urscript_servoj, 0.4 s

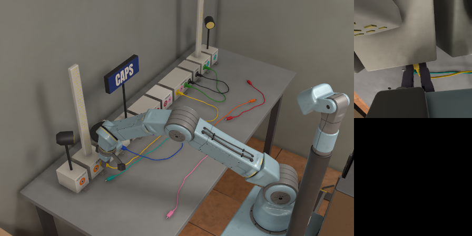R joints -23 54 -15 72 0 48 -6, 718 173 49, 25 1 -97, 1 -100 -1, 11. Torso joints 464. Base. Camera -172 1022 1286, 42 -65 -64, -84 -55 1
servoj([-0.4094, 0.9374, -0.2595, 1.2604, 0.0034, 0.8446, -0.1063])
rq_move(214)
set_torso([0.464])
set_base([0.000, 0.000, 0.0000])

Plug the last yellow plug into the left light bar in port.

servoj([-0.4091, 0.9373, -0.2593, 1.2601, 0.0031, 0.8454, -0.1066])
rq_move(161)
set_base([0.000, 0.000, 0.0001])
